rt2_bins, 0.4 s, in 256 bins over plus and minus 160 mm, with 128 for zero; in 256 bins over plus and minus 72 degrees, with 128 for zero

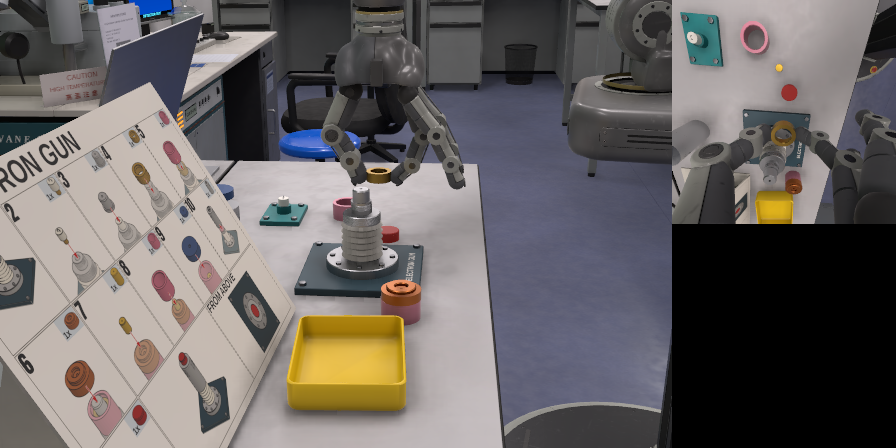R 389 405 114, 0 1 -100, -98 -21 -1, 28, tips 0 -28 176, 30 100 173, 0 24 178, -30 100 174. Camera 109 1430 427, 30 -89 -34, -95 -31 -2

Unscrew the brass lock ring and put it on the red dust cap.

0 128 101 82 127 128 114 233 128 128 128 128 128 128 128 128 128 128 128 128
